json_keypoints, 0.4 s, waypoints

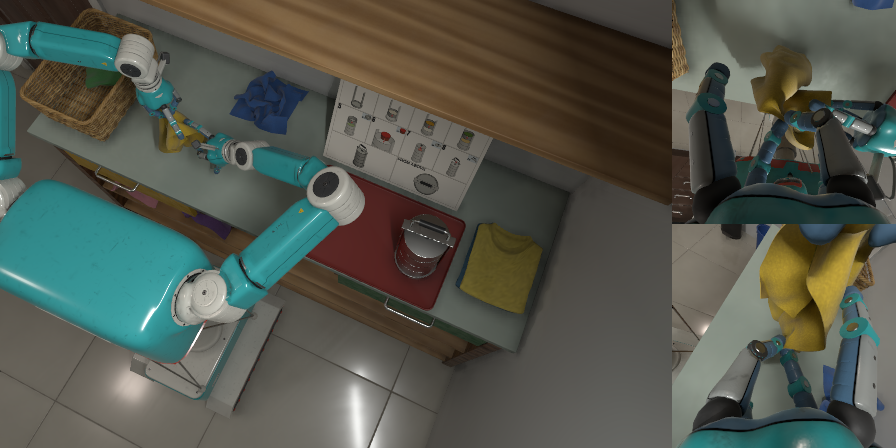R 404 9 154, 7 84 -53, 95 -22 -23, 0, tips 0 -6 125, 76 0 122, 0 1 126, -82 0 119. L 415 86 249, -1 0 -100, 83 -55 -1, 0, tips 0 10 121, 75 0 122, 0 -3 122, -76 0 121. Base. Camera -44 -583 1330, 31 14 -94, 40 -92 0
{"right": {"points": [395.7, -92.4, 218.4, 394.7, 11.0, 156.6, 413.7, 6.5, 152.1], "thumb": [0.0, -5.9, 125.1], "index": [75.7, 0.0, 122.0], "middle": [0.0, 1.0, 125.8], "ring": [-82.3, 0.0, 119.3]}, "left": {"points": [415.9, 86.1, 369.2, 423.2, 80.4, 249.2, 406.6, 91.5, 249.3], "thumb": [0.0, 9.9, 121.0], "index": [74.9, 0.0, 121.9], "middle": [0.0, -2.5, 121.6], "ring": [-75.5, 0.0, 121.5]}, "base": [0.0, 0.0, 0.000]}

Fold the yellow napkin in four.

{"right": {"points": [395.9, -89.7, 236.3, 393.7, 6.2, 163.5, 413.2, 2.5, 160.7], "thumb": [0.0, 25.7, 99.2], "index": [75.6, 0.0, 122.1], "middle": [0.0, -41.3, 86.1], "ring": [-85.4, 0.0, 116.9]}, "left": {"points": [415.1, 97.6, 359.9, 423.2, 92.6, 239.9, 405.9, 102.7, 240.0], "thumb": [0.0, -12.3, 104.3], "index": [74.9, 0.0, 121.7], "middle": [0.0, 29.1, 90.7], "ring": [-76.5, 0.0, 121.3]}}
